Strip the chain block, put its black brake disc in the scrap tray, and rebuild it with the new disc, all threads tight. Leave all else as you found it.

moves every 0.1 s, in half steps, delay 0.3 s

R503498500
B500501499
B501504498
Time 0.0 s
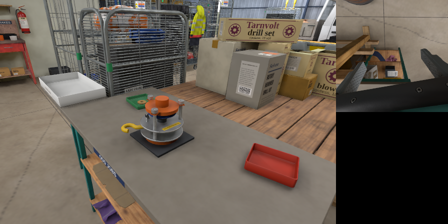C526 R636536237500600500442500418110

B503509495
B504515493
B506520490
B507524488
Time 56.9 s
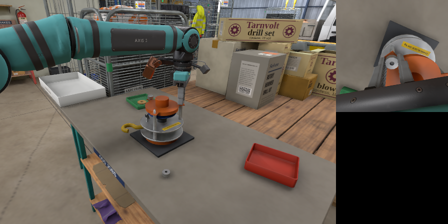C526 R511573427500600500486500401022

R499492498500460500500
hold
hold
hold
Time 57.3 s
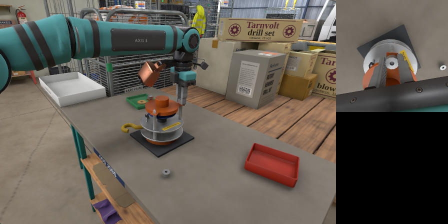C526 R511573427500600500549500413022

R497492500500506500511
R497492500500518500500
R499494498500556500500
R499500498500594500500
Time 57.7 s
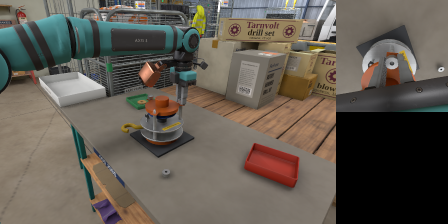C526 R511573427500600500551500414023

R499502498500618500500
R497502500500624500500
R499500498500626500500
R499500498500626500500
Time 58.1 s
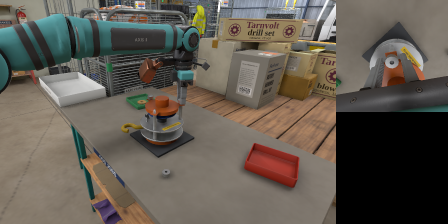C526 R511573427500600500513500401033

R499500498502626499500
R499500498502626499500
R499498498502626499500
R499496498502626499500
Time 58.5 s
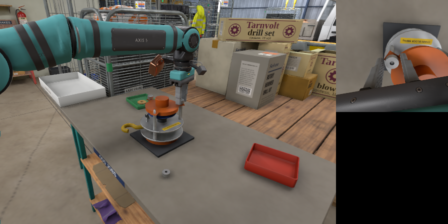C526 R511573427500600499438499422033

R497498500502626499500
R497498500500628500500
R497498500500628500500
R499498498500628500500
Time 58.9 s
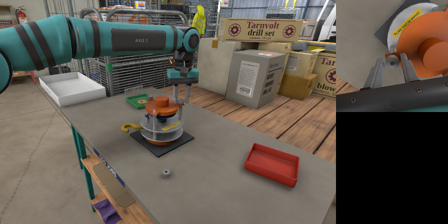C526 R511573427500600500400500490033

R499496498502628499500
R499496498499626498500
R499496498499626498500
R499498498499626498500
